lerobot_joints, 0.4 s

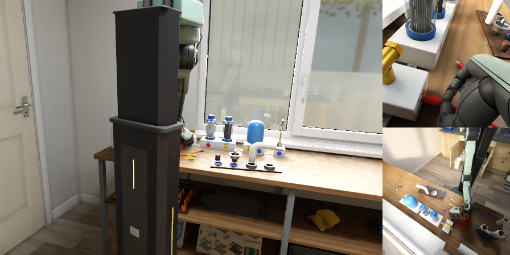R joints -43 27 69 -35 -96 128, 607 311 24, 34 19 -92, 17 -98 -14, 0, tips 22 46 129, 25 63 132, 8 55 76, -14 52 67. Torso joints 656. Base. Camera -767 -609 542, 82 53 -23, 55 -84 4
{"j1.pos": -43.1, "j2.pos": 27.4, "j3.pos": 68.5, "j4.pos": -35.2, "j5.pos": -96.4, "j6.pos": 127.6, "grip.pos": 0, "thumb_x.pos": 22.2, "thumb_y.pos": 45.8, "thumb_z.pos": 129.1, "index_x.pos": 24.9, "index_y.pos": 63.3, "index_z.pos": 131.6, "middle_x.pos": 8.3, "middle_y.pos": 54.5, "middle_z.pos": 75.7, "ring_x.pos": -14.0, "ring_y.pos": 51.6, "ring_z.pos": 67.1, "t1.pos": 655.8, "forward.pos": 0.0, "left.pos": 0.0, "turn_left.pos": 0.0}

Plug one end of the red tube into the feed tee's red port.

{"j1.pos": -42.5, "j2.pos": 29.9, "j3.pos": 64.8, "j4.pos": -35.0, "j5.pos": -94.8, "j6.pos": 127.9, "grip.pos": 0, "thumb_x.pos": 26.4, "thumb_y.pos": 72.8, "thumb_z.pos": 110.2, "index_x.pos": 31.2, "index_y.pos": 37.2, "index_z.pos": 110.7, "middle_x.pos": 8.3, "middle_y.pos": 54.5, "middle_z.pos": 75.0, "ring_x.pos": -14.0, "ring_y.pos": 51.5, "ring_z.pos": 67.2, "t1.pos": 655.8, "forward.pos": 0.0, "left.pos": 0.0, "turn_left.pos": 0.0}
